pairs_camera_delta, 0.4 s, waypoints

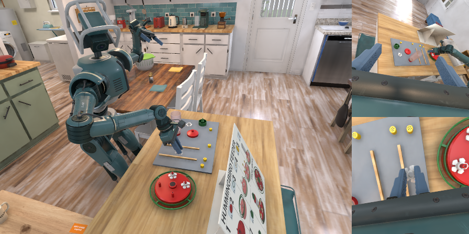R 16 148 957, 44 80 40, -21 52 -83, 17. L -128 -463 1285, 67 64 -36, -57 13 -81, 110. Base. Camera 718, -4 -85 -53

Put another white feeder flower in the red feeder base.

R: position x=-93 y=+66 z=-119 rotation rx=+0.1 ry=+5.4 rz=+3.4 grip=-17 | L: position x=+0 y=+0 z=+0 | base forward=+0 left=+0 turn_left=+0.0
